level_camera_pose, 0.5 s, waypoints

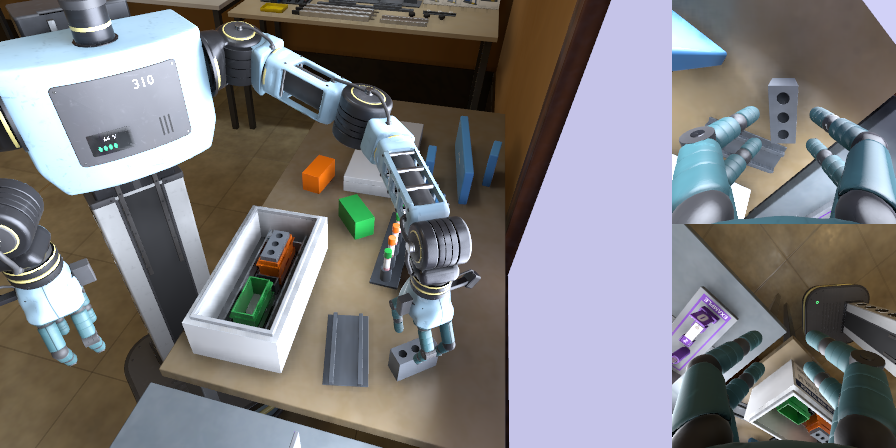R -363 545 375, 0 100 0, -55 0 84, 41, tips 19 -29 131, 19 29 131, -19 29 131, -19 -29 131. L 138 646 440, 0 100 0, 39 1 -92, 48, tips 19 32 130, 19 -32 131, -19 -32 131, -19 32 131. Base. Camera 735, 0 66 75, 100 0 0
R409636344500600500445500584041t500500500i500500500m500500500r500500500 L534661360500600500539501408048t500500500i500500500m500500500r500500500 B500500500

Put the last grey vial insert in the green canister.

R409636344500600499445501584041 L534670360499600500539500408048t500499500m500499500r500501500
